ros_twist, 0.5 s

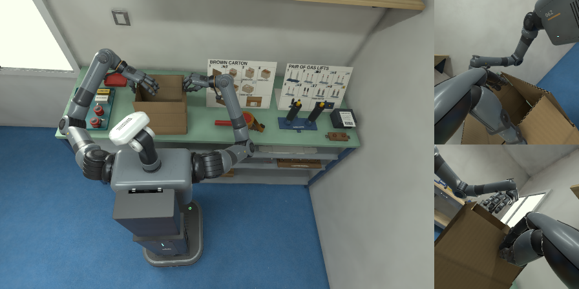R 556 -116 1096, 11 64 -76, 12 75 65, 0, tips 17 40 123, 24 50 124, 6 50 124, -13 52 121. L 507 90 1127, -12 -30 -95, 32 89 -33, 96, tips 17 16 121, 29 -105 124, 6 -106 125, -18 -107 121. Base. Camera -324 -156 2044, 49 -10 -86, -6 -100 8

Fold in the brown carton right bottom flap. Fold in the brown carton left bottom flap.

right_twist: {linear: {x: 0.001, y: 0.013, z: -0.001}, angular: {x: -0.01, y: -0.01, z: 0.01}}
right_gripper: {position: 0.000}
right_thumb: {thumb_x: -0.003, thumb_y: -0.022, thumb_z: 0.008}
right_index: {index_x: 0.001, index_y: 0.014, index_z: 0.005}
right_middle: {middle_x: 0.000, middle_y: 0.005, middle_z: 0.003}
right_ring: {ring_x: 0.000, ring_y: 0.000, ring_z: 0.000}
left_twist: {linear: {x: -0.001, y: -0.016, z: -0.004}, angular: {x: -0.01, y: 0.00, z: 0.01}}
left_gripper: {position: 0.091}
left_thumb: {thumb_x: -0.002, thumb_y: -0.008, thumb_z: 0.001}
left_index: {index_x: 0.000, index_y: 0.000, index_z: 0.000}
left_middle: {middle_x: 0.000, middle_y: 0.000, middle_z: 0.000}
left_ring: {ring_x: 0.000, ring_y: 0.000, ring_z: 0.000}
cmd_vel: {linear: {x: 0.000, y: 0.000}, angular: {z: 0.000}}
